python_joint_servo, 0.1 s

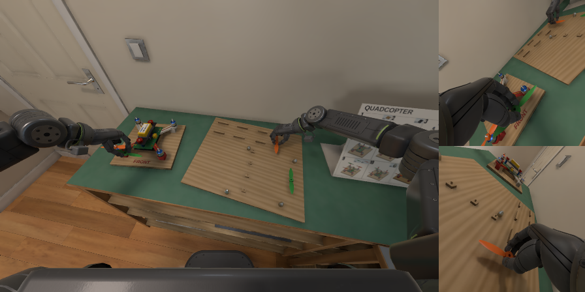R joints 86 50 -111 70 132 -44 -65, 587 -271 47, 0 0 -100, 46 89 0, 10, tips 13 28 104, 20 49 105, 5 51 105, -8 35 48, -18 34 44. L joints 112 91 -114 123 88 -53 8, 433 323 172, -6 -6 -100, -90 44 3, 10, tips 12 -28 105, 20 -49 105, 5 -51 105, -9 -36 47, -18 -35 43. Torso joints 759. Base. Head 0 50. Camera 131 1 565, 64 0 -77, 0 -100 0
right.servo_j([1.506, 0.870, -1.930, 1.227, 2.306, -0.771, -1.128])
right.gripper.move(0.010)
right.move_thumb(0.013, 0.028, 0.104)
right.move_index(0.020, 0.049, 0.105)
right.move_middle(0.005, 0.051, 0.105)
right.move_ring(-0.008, 0.035, 0.048)
right.move_little(-0.018, 0.034, 0.044)
left.servo_j([1.955, 1.580, -1.983, 2.143, 1.544, -0.923, 0.138])
left.gripper.move(0.010)
left.move_thumb(0.012, -0.028, 0.105)
left.move_index(0.020, -0.049, 0.105)
left.move_middle(0.005, -0.051, 0.105)
left.move_ring(-0.009, -0.036, 0.047)
left.move_little(-0.018, -0.035, 0.043)
torso.move(0.759)
base.move(0.000, 0.000, 0.000)
head.move(0.002, 0.871)

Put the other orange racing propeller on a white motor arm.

right.servo_j([1.616, 0.908, -1.936, 1.294, 2.269, -0.837, -1.037])
right.gripper.move(0.000)
right.move_thumb(0.014, 0.036, 0.102)
right.move_index(0.019, 0.045, 0.103)
right.move_middle(0.005, 0.047, 0.104)
left.servo_j([1.953, 1.581, -1.986, 2.143, 1.541, -0.919, 0.138])
left.gripper.move(0.000)
left.move_thumb(0.013, -0.035, 0.103)
left.move_index(0.018, -0.043, 0.103)
left.move_middle(0.005, -0.048, 0.104)
left.move_little(-0.018, -0.034, 0.043)
torso.move(0.761)
